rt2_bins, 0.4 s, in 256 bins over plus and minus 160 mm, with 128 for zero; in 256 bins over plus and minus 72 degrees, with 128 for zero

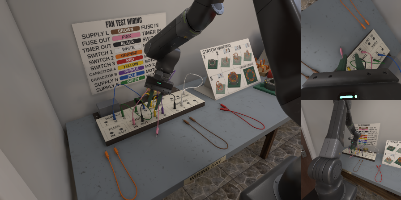R 580 158 956, -3 42 -91, 62 72 31, 24. Base. Camera 30 431 1335, 78 -38 -49, -48 -88 -9

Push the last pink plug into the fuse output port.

0 127 115 100 112 150 128 199 128 128 128
